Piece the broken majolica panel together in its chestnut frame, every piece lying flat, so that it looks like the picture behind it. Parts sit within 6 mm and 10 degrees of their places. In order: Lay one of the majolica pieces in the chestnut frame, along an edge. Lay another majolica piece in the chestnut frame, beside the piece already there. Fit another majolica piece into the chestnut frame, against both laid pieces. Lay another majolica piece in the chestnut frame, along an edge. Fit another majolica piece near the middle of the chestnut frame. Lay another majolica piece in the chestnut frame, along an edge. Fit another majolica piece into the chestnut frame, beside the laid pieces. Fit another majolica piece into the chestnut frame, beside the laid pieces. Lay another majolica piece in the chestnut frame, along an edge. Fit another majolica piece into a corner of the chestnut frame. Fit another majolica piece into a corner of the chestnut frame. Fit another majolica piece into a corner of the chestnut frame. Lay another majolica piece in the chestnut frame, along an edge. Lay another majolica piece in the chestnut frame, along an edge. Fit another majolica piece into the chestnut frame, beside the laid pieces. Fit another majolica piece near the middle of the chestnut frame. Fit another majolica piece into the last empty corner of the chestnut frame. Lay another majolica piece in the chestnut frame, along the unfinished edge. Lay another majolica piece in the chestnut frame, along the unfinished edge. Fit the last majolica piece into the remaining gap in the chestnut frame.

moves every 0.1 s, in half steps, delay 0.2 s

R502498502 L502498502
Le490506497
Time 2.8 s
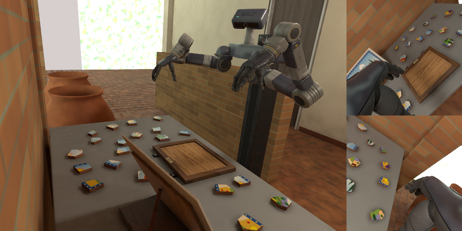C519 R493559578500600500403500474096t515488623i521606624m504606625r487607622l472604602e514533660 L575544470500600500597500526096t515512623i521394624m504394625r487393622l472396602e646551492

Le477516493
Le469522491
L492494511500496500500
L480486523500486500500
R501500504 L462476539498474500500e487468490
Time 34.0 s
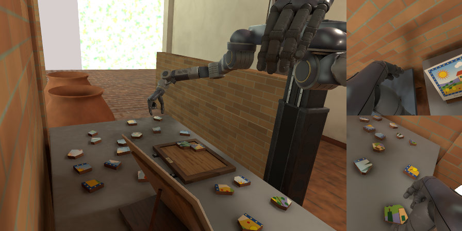C519 R483610579517595474417500445035t515512624i515580625m506543574r490540566l479539560e567546592 L545510350500600500568500573096t515512623i521394624m504394625r487393622l472396602e622507349

R500516500t500504500i500495500
R502514498i500495500e494500499
R502510500t500504500i500495500
R502508500t500499500i500495500
Ri500495500
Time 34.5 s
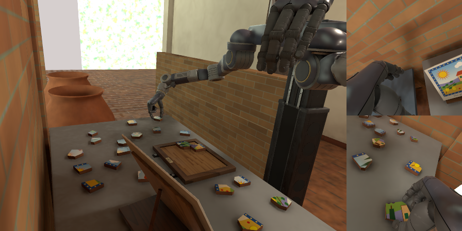C519 R483615579517595474417500445026t515517624i515574625m506543574r490540566l479539560e566547591 L545510350500600500568500573096t515512623i521394624m504394625r487393622l472396602e622507349

R502500500t500504499i501496499r500500499
Rt501510499i501494499m500500497r500500497l501500497
Rt500509499i500496499
Rt500508499i500495499m500500497r500500497
R502494498i500493499m500500497r500500497l500500497
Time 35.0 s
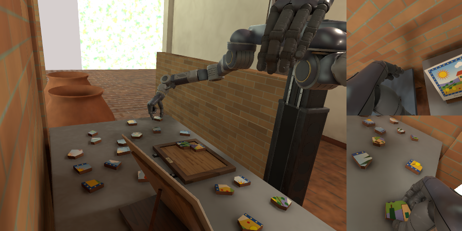C519 R483616579517595474417500445023t515519624i515571625m506543573r490540564l479539558e566548591 L545510350500600500568500573096t515512623i521394624m504394625r487393622l472396602e622507349

R503476494500496500500m500500497
R506458485500490500500t501508499m500500497r500500497
R520456446500466500500i501492498m500500497r500500497l501501498
R536464406500440500500m500500497e481478505
R541470385500426500500t501509499i502491498m500500497r500501498l500501498e465480501
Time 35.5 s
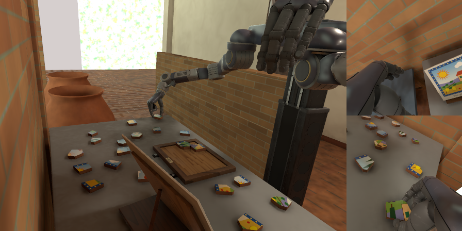C519 R484610576519595475420500439023t515519624i515571626m506543568r490540560l479539555e566545592 L545510350500600500568500573096t515512623i521394624m504394625r487393622l472396602e622507349

R544472381500422500500t501511498i502490498m500500497r500501498e456484496
R546476377500420500500t501512498i502489498m500501498l500501498e445488490
R548480378500420498500t501514497i501487497m500501498r500501498e432492482
R548486376498420498500t501515497i501486497m500501499l500501499e423492475
R548494376498422500500i502485496m500501499r499501499e414496463
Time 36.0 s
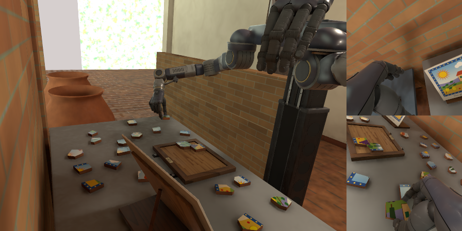C519 R496603545530595494480500402023t515520624i515571625m506544564r490541557l479541552e554541590 L545510350500600500568500573096t515512623i521394624m504394625r487393622l472396602e622507349

R548498378498422500500r499502499e408502450
R550502378500420500500e400504435
R550506376500420500500e395506416
R550508378500422500500e396508396
R550510378498422500500e403508377
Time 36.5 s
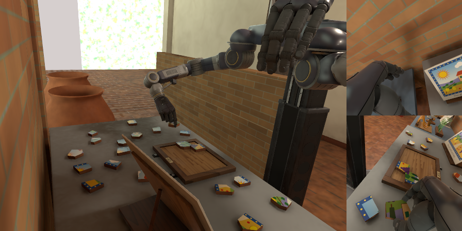C519 R509603512526595517554501416023t515520624i516570625m506545563r490543556l478541551e528541574 L545510350500600500568500573096t515512623i521394624m504394625r487393622l472396602e622507349

R550512382498424500500e416510358
R548512390500428500500e435508353
R545512401500436500500e454504358
R535512424498450500500e473502381
R524508447498464500500
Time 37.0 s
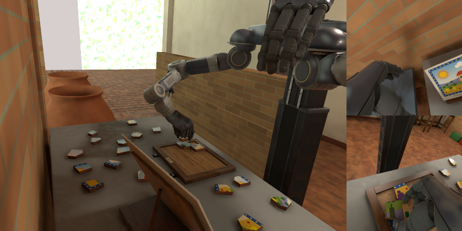C519 R520606483510595529594500466023t515520624i516570625m506545563r490543556l478541551e509542545 L545510350500600500568500573096t515512623i521394624m504394625r487393622l472396602e622507349

R514504474498480500500
hold
hold
hold
hold
